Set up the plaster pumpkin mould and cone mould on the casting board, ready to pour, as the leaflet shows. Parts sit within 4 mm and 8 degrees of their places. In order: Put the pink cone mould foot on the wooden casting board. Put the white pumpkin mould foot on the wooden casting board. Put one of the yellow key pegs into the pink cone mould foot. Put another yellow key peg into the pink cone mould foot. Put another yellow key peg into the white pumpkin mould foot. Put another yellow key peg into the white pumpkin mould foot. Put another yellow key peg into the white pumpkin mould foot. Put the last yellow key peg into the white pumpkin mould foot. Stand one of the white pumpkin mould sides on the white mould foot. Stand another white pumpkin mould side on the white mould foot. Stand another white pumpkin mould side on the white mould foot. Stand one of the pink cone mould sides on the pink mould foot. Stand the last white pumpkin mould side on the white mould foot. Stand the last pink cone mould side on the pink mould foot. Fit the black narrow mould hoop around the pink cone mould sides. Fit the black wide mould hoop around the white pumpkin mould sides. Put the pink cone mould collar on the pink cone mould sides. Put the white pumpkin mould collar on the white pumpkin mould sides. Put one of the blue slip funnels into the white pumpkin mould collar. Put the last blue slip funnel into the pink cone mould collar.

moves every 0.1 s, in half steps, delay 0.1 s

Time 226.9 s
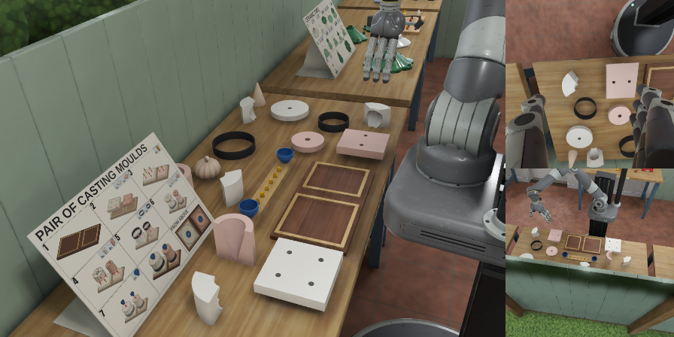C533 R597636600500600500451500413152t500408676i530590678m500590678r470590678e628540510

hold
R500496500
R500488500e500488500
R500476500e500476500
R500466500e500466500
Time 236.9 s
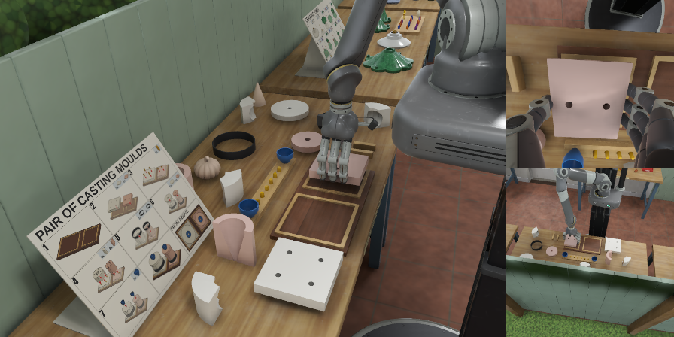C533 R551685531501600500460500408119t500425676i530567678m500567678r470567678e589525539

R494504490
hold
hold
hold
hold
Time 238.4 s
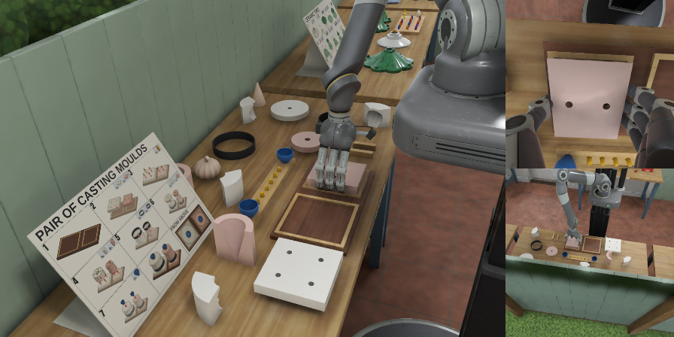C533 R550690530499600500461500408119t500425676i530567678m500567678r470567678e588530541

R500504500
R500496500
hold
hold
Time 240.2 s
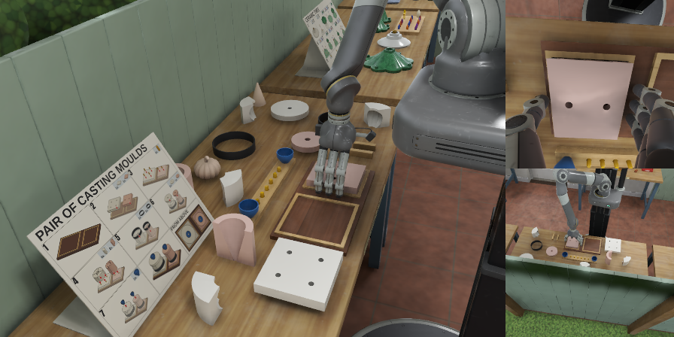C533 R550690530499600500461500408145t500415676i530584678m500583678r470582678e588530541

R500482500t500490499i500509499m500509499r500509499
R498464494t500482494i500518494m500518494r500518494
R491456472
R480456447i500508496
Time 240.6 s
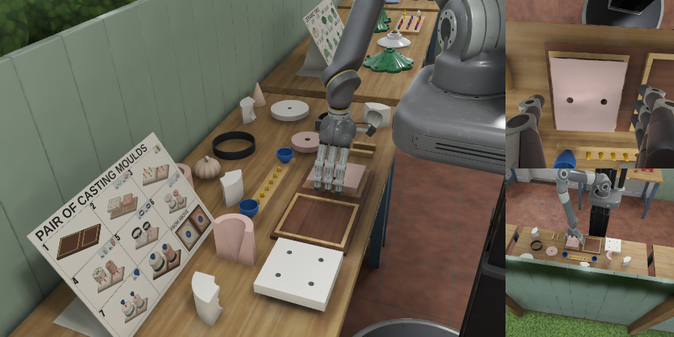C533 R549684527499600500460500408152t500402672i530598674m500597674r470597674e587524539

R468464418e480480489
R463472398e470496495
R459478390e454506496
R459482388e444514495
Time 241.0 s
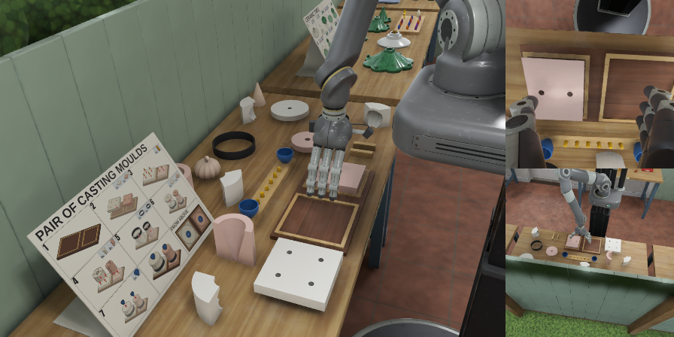C533 R541677507499600501460500408152t500398670i530600672m500600672r470600672e580522537

R457486386e434524495
R457488386e426530493
R457490388e418534488
R459492386e413538480
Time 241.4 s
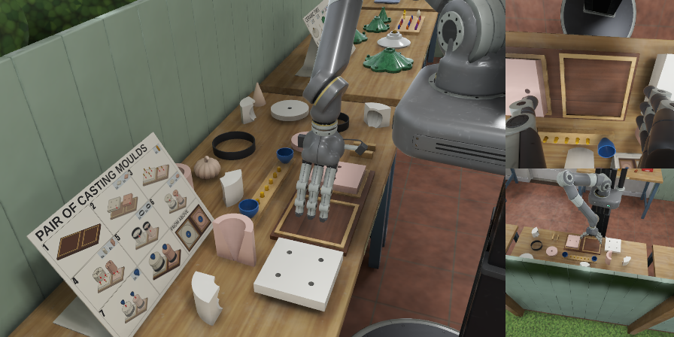C533 R532674482500600501460501408152t500398670i530600672m500600672r470600672e564528535

R457494386e407540472
R457496386e404542464
R457498386e404542458
R457500388e406544448
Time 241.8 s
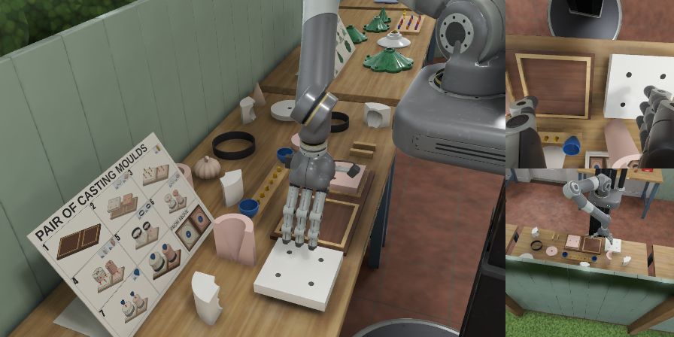C533 R522673456500600501460501408152t500398670i530600672m500600672r470600672e542537526

R461504394
R466508406498498500500
R475512433
R486512459498500500500
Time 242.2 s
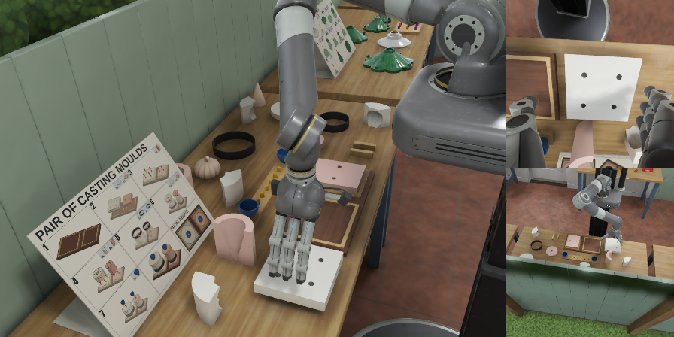C533 R515675436500600501461501408152t500398670i530600672m500600672r470600672e525545514

R495508484
R498502496
hold
hold
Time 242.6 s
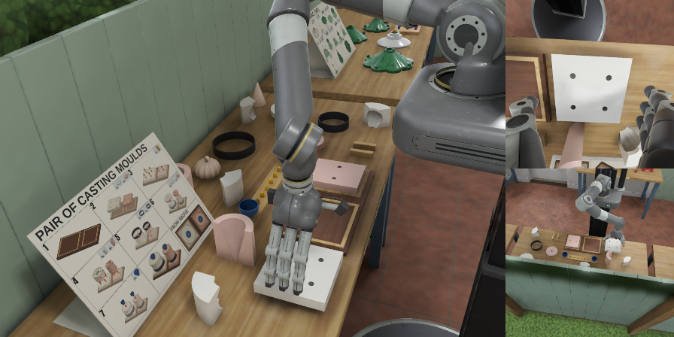C533 R514676434500600500461500408152t500398670i530600672m500600672r470600672e523547512

hold
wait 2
R500516500
R500534498e492530500
R500544496e490544498
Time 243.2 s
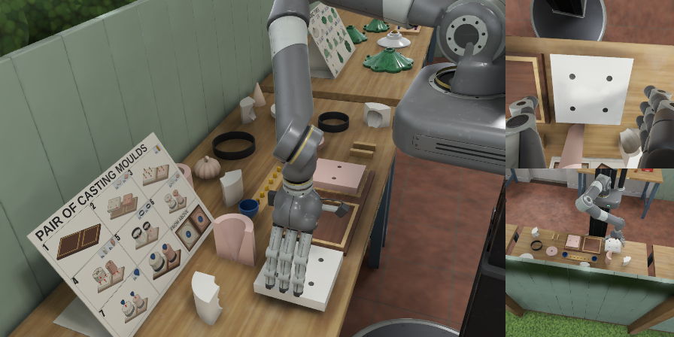C533 R514678434500600500461500408152t500398670i530600672m500600672r470600672e523548512

R500548498e488540493
R500538500e490528492
R500524502e496516498
R502510500e500510502
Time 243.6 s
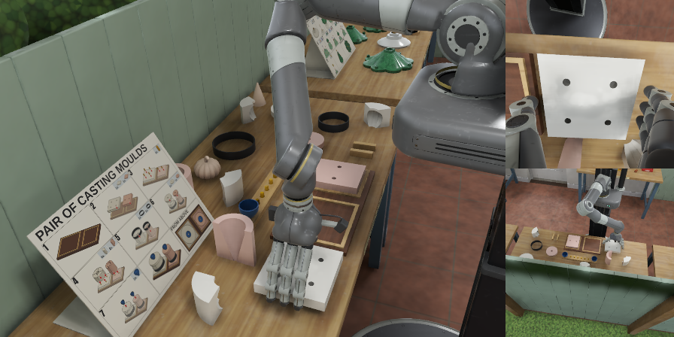C533 R514688433500600500461500408152t500398670i530600672m500600672r470600672e521557511

hold
R500500500
hold
Rt500503502i500496503m500496503r500496503
Rt500510506i500488506m500488506r500488506
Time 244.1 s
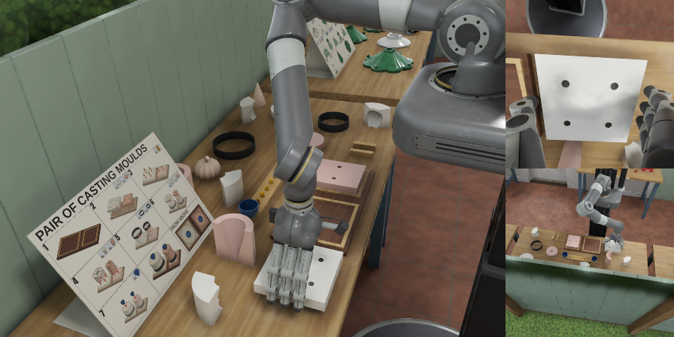C533 R514688433500600500461500408152t500398670i530600672m500600672r470600672e521558511

Rt500510506i500487505m500487505r500488505
Rt500510504i500487503m500488503r500488503
Rt500509502i500493501m500493501r500492501
Rt500501500i500497501m500497501r500497501
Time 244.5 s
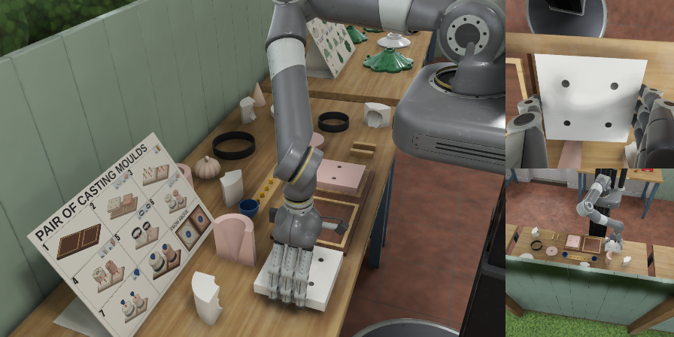C533 R514688433500600500461500408152t500406674i530587677m500588677r470588677e521558511

Rt500510504i500493503m500492503r500493503
Rt500520508i500487505m500487505r500488505
Rt500525509i500485505m500485505r500486505
Rt500529509i500482503m500482503r500483503
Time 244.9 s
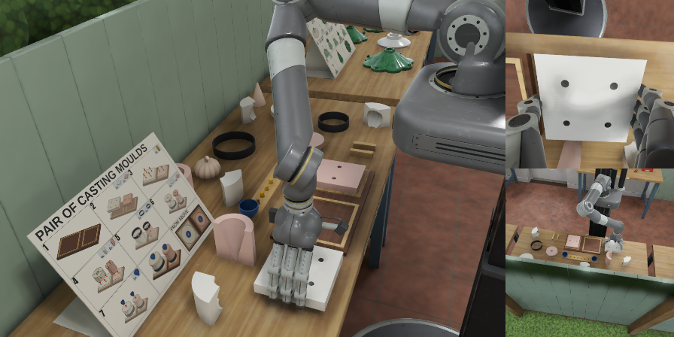C533 R514688433500600500461500408152t500406675i530586678m500586678r470586678e521557511

Rt500529509m500482503
Rt500528509i500483503m500483503
hold
R502498504
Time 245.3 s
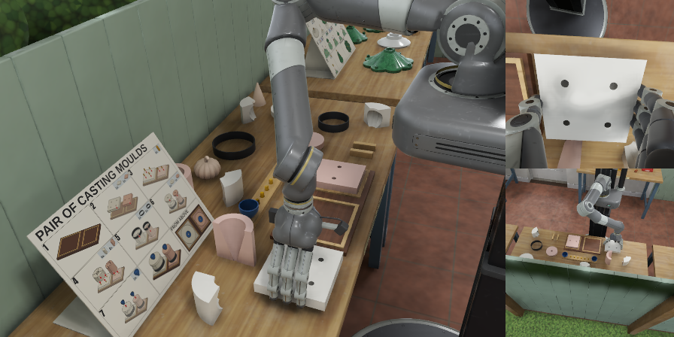C533 R514688433500600500461501408152t500406675i530585677m500585677r470585677e520557510

R503486512
R507474524
R518470553
R528470583
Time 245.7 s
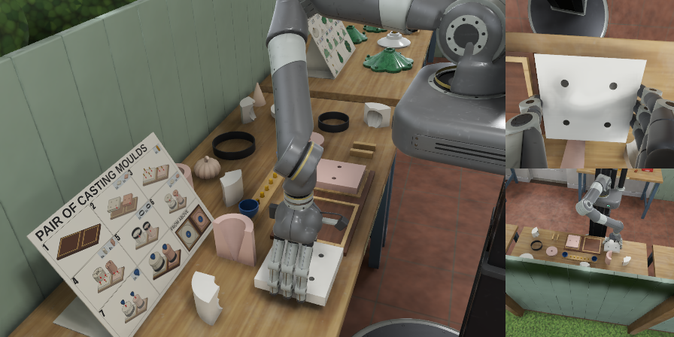C533 R515686436500600500461500408152t500406675i530585677m500585677r470585677e523554513

R533478600e581452568
R533488604
R535496604
R533498604
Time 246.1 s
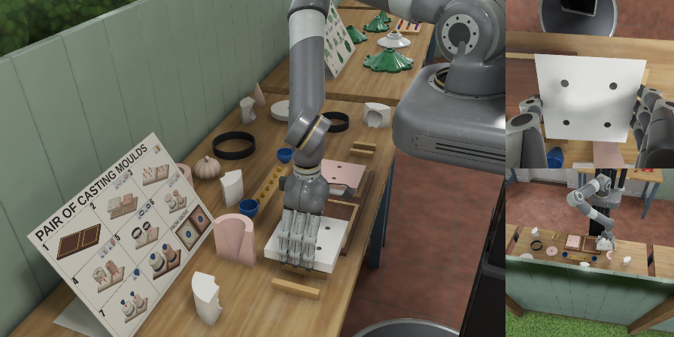C533 R522682459500600499461499408152t500406675i530585677m500585677r470585677e543542529

R533504604500502500500
R532510598
R525516573
R514516545502500500500
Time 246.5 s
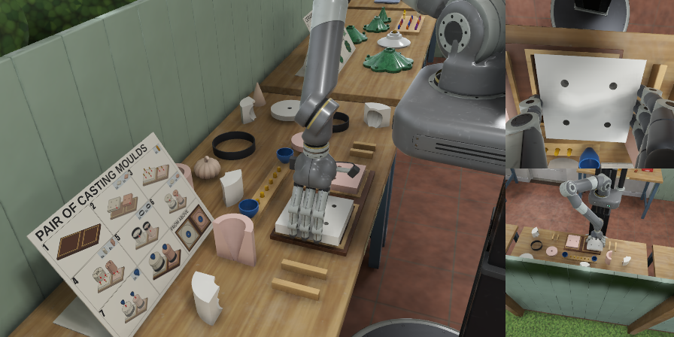C533 R529683479500600499460499408152t500406675i530585677m500585677r470585677e556537535

R505508518
R502500504
hold
hold
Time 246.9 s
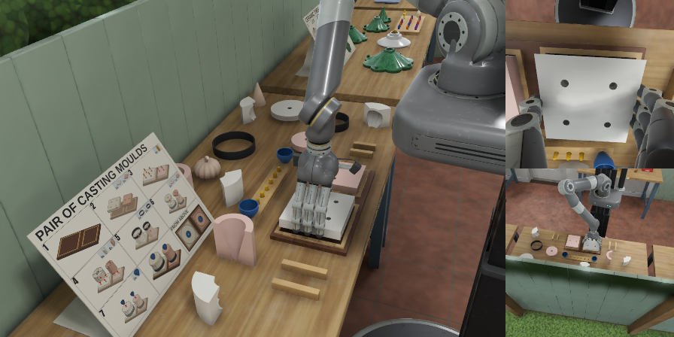C533 R531686485500600499460499408152t500406675i530585677m500585677r470585677e559537536

hold
hold
R500496500
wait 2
R500498498
R498502496502500500500
R498504496502500498500
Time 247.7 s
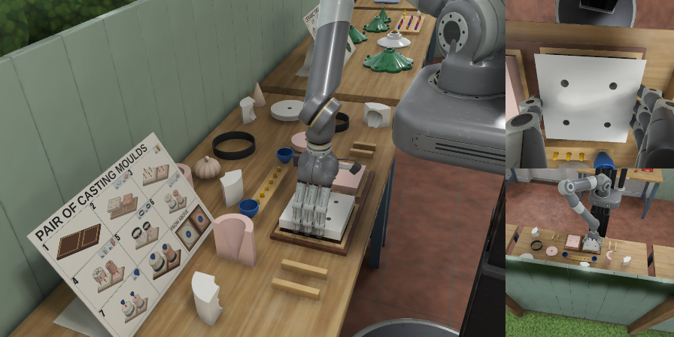C533 R531687485500600500460500408152t500406675i530585677m500585677r470585677e558538536

R498506498502500498500e494516500
R500506500e496512500
R502506500e498510500
R500506500
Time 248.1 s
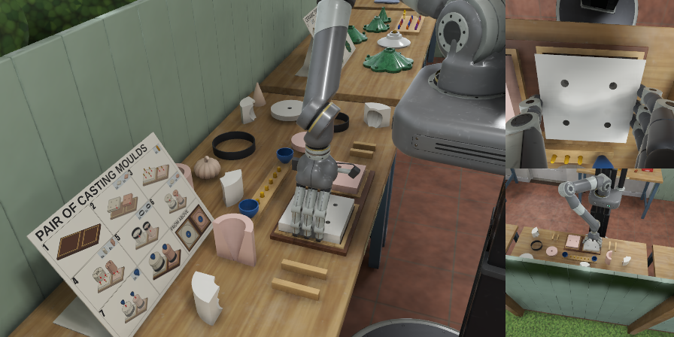C533 R530689484500600501461501408152t500406675i530585678m500585677r470585677e557541536

R500508500
R500496500
hold
hold
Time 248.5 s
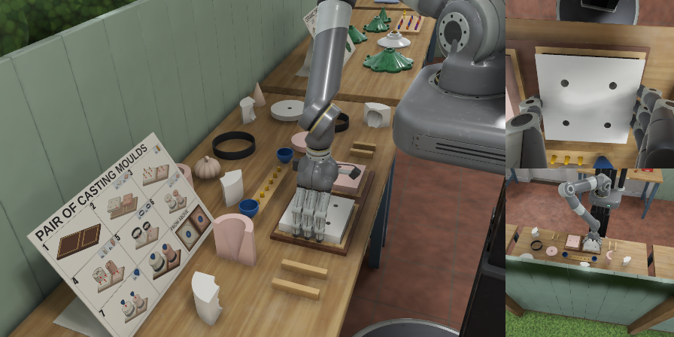C533 R530689485500600502460501408152t500406675i530585678m500585677r470585677e557541536

hold
hold
hold
R502498500
R504500498
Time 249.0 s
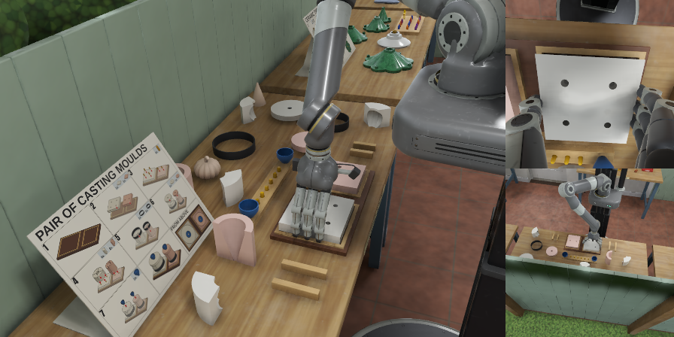C533 R530689484500600501460501408152t500405675i530585678m500585677r470585677e557541536

hold
R506500496
R506500498
hold
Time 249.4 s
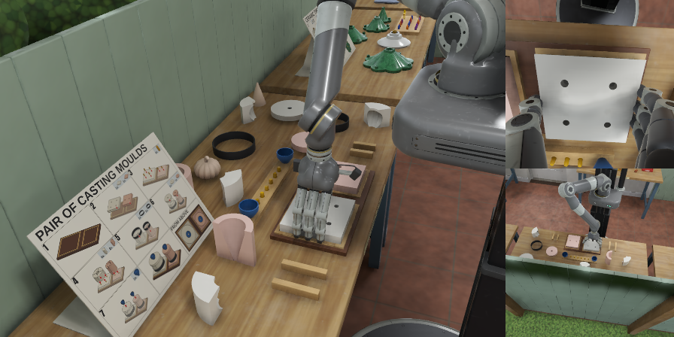C533 R531690484500600501461501408152t500405675i530585677m500585677r470585677e557541536

R502500500
R500504500500500498500
R500504500
hold
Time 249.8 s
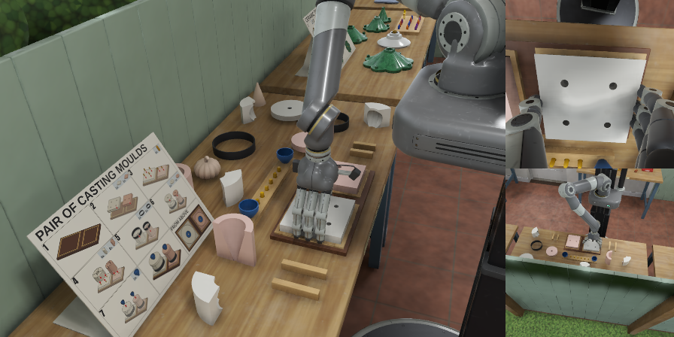C533 R531690484501600501461501408152t500405675i530585677m500585677r470585677e556541536

hold
R500510500t500514505i500492502m500492502r500493502
Rt500501500i500500501m500500501r500500501
Rt500499500i500502500m500502500r500502500
Rt500498499i500503500m500503500r500503500
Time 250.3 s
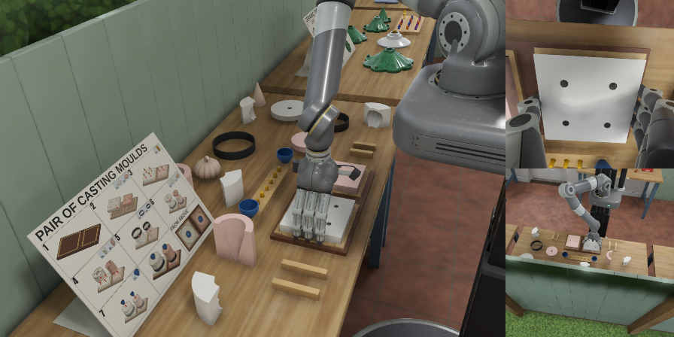C533 R531690484501600500461501408152t500403673i530587677m500587677r470587677e557542536

R500508500t500497499i500503500m500503500r500503500
Rt500494496i500510497m500510497r500510497
Rt500490492i500515493m500515493r500516493
Rt500494495i500514493m500514493r500514493
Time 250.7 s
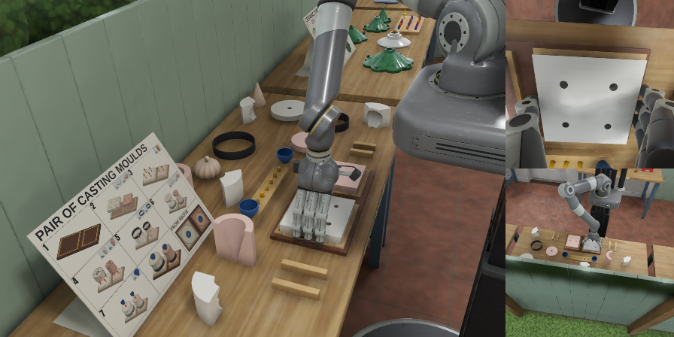C533 R531691484501600500460500408152t500398670i530597674m500596674r470597674e557543537

Rt500499499i500506497m500506497r500506497
Rt500502502i500499500m500500501r500499500
Rm500497501
R500490500i500498501
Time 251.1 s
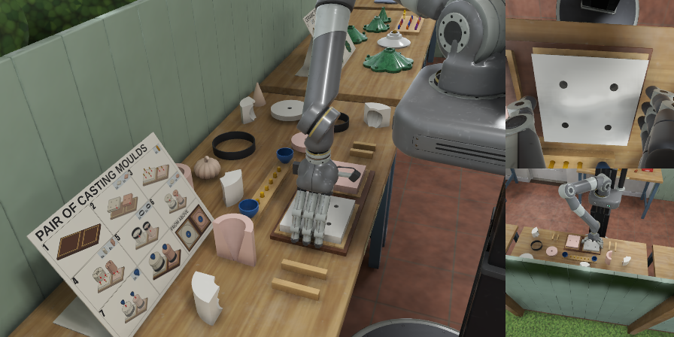C533 R531691484501600501461502408152t500396669i530601672m500602672r470601671e556543536

R500474500r500499501
R500464500
R502462500
R500472500
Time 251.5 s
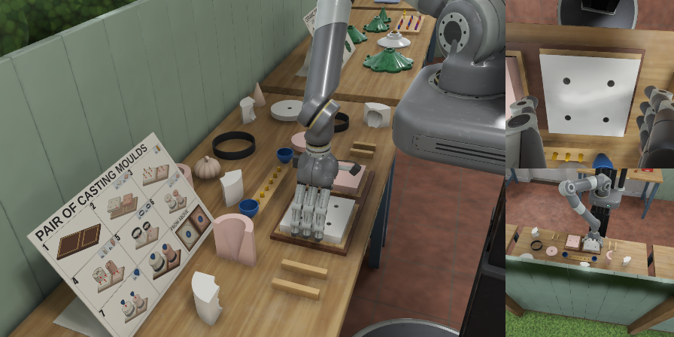C533 R531684484501600501461502408152t500397670i530601672m500600672r470601672e558536535

hold
R500498500
hold
hold
Ri500501500m500500501r500501499
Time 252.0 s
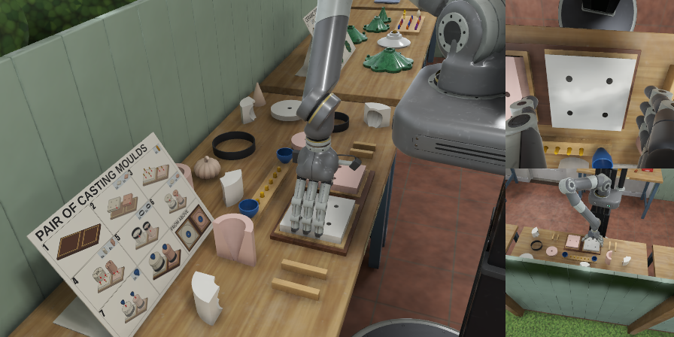C533 R531683484501600501461502408152t500397670i530601672m500600672r470601672e558534534

Rt500503502i500507496m500497502r500508496
Rt500507504i500511494m500493504r500512493
Rt500509505i500516490m500491505r500517490
Rt500508505i500518488m500493505r500513492
Rt500505503m500496503r500509494
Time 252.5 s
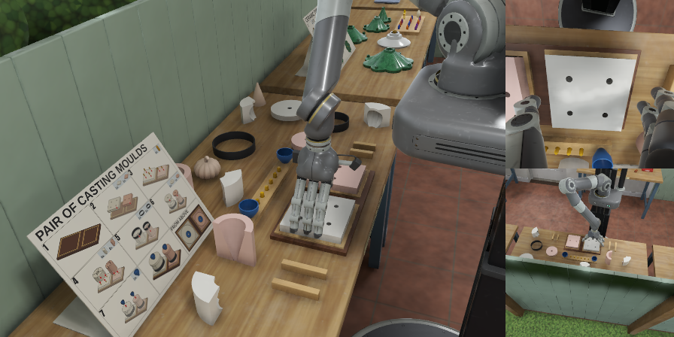C533 R531683484501600501461502408152t500404674i530615664m500594676r470616664e558534534

Ri500506495r500506495
Rr500504496
Rm500499500
R500498500t500509500m500491500
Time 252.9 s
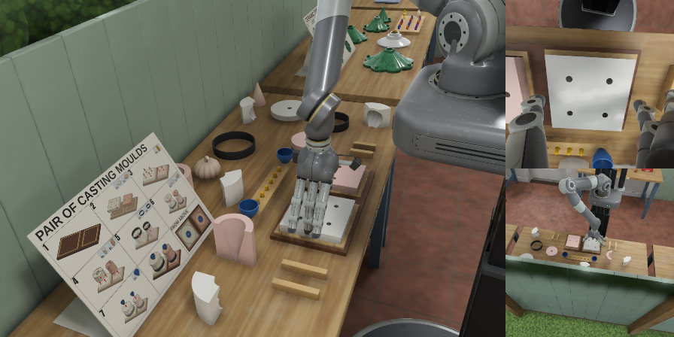C533 R531683484501600501461502408152t500407676i530624657m500591678r470623658e558534534

R500494502500502500500t500512500i500501500m500488500
R500488504500504500500t500511500m500489500
R498482506500506500500t500509499m500489499
R493480514500510500500t500507499m500489499
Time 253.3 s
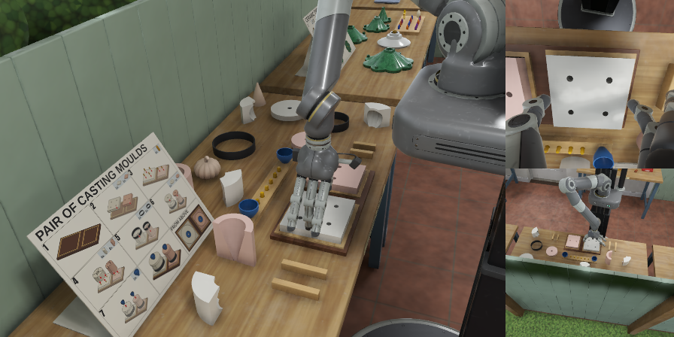C533 R531681485501600501459502409138t500418677i530625656m500579679r470624657e559532534

R491480522500516500500t500507500m500489500
R489480528500522500500t500506500m500488500
R488482536500526500500t500507500m500487500
R486486541500530500500t500508500m500488500e537492512
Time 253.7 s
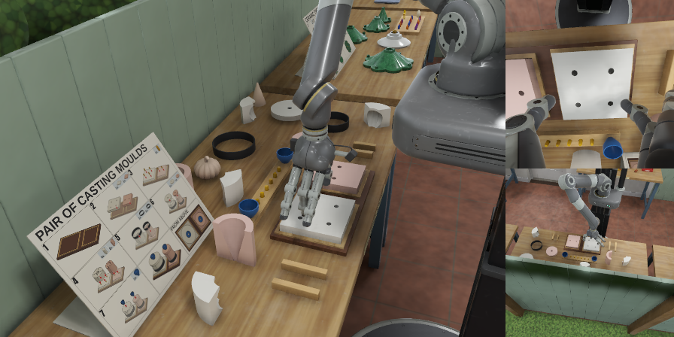C533 R529676490501600501446502416112t500427676i530625657m500563678r470624657e565527534

R482488545500534502500t500508499m500488500
R482490549500534500500t500509499m500488497
R482492549500534500500t500509500m500488493
R482494547500534500500t500510500m500487486
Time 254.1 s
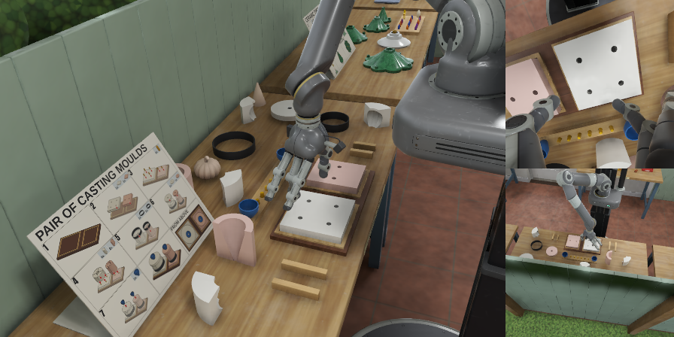C533 R525674500501600501427501432087t500437676i530625657m500547676r470624657e572526536

R482498549500534500500t500510500m500488485
R482500549500534502500t500510500m500489490
R482500549500534502500t500510497m500490496
R482502549500534500500t500512490m500494499e518516511
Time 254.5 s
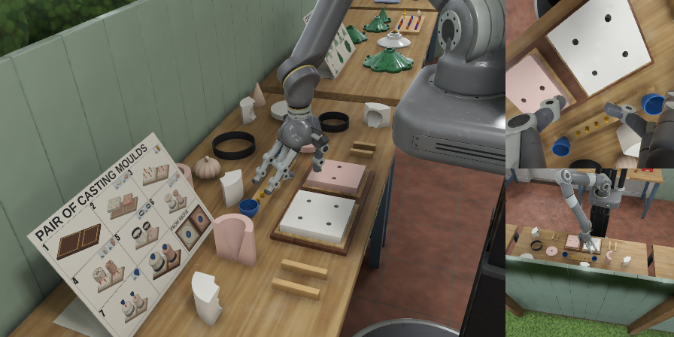C533 R521673511501600500411501454060t500448676i530625657m500531661r470624657e576527538

R482504549500534500500t500512486m500494500e516518511
R482506547500534500500t500512485m500495500e512516509
R482506547502534500500t500510490m500495500e510518508
R482508547502534500500t500508495e506518508
